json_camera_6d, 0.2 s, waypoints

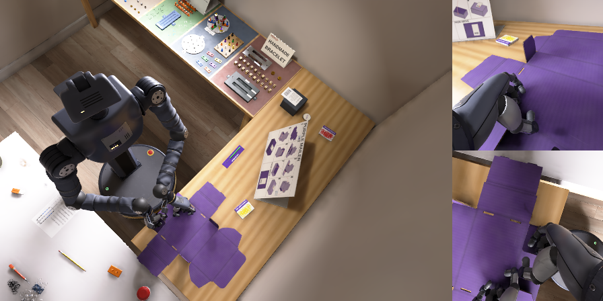R -319 362 1596, 65 13 75, -58 71 39, 12, tips 18 28 106, 18 67 108, 6 43 73, -10 40 65, -21 39 58. L -224 348 1651, -4 75 66, -99 7 -14, 25, tips 17 -19 107, 16 -76 107, 6 -43 75, -10 -40 66, -21 -39 60. Base. Camera 1683, 10 -35 -93
{"right": {"position": [-0.319, 0.362, 1.596], "rotation": [0.487, 0.688, -0.538, -0.584, 0.714, 0.385], "gripper": 0.012, "thumb": [0.018, 0.028, 0.106], "index": [0.018, 0.067, 0.108], "middle": [0.006, 0.043, 0.073], "ring": [-0.010, 0.040, 0.065], "little": [-0.021, 0.039, 0.058]}, "left": {"position": [-0.224, 0.348, 1.651], "rotation": [0.152, 0.655, -0.740, -0.988, 0.071, -0.141], "gripper": 0.025, "thumb": [0.017, -0.019, 0.107], "index": [0.016, -0.076, 0.107], "middle": [0.006, -0.043, 0.075], "ring": [-0.010, -0.040, 0.066], "little": [-0.021, -0.039, 0.060]}, "base": [0.000, 0.000, 0.000]}

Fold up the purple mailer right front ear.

{"right": {"position": [-0.315, 0.366, 1.551], "rotation": [0.481, 0.693, -0.536, -0.577, 0.711, 0.402], "gripper": 0.020, "thumb": [0.017, 0.024, 0.106], "index": [0.015, 0.075, 0.110], "middle": [0.006, 0.043, 0.074], "ring": [-0.010, 0.040, 0.067], "little": [-0.021, 0.039, 0.060]}, "left": {"position": [-0.228, 0.352, 1.662], "rotation": [0.152, 0.664, -0.732, -0.988, 0.076, -0.135], "gripper": 0.036, "thumb": [0.013, -0.009, 0.107], "index": [0.015, -0.079, 0.109], "middle": [0.006, -0.043, 0.075], "ring": [-0.010, -0.041, 0.066], "little": [-0.021, -0.039, 0.060]}, "base": [0.000, 0.000, 0.000]}
